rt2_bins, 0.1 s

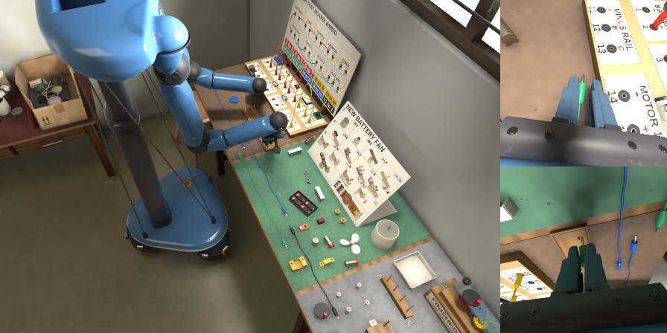R 437 -201 72, 1 37 -93, -100 4 0, 10. L 537 213 30, 19 74 -64, 97 -25 0, 17. Base. Camera -54 -1194 1339, 23 56 -80, 93 -37 0

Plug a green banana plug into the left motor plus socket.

0 128 128 128 128 128 128 254 128 128 125 128 128 128 208 128 128 128
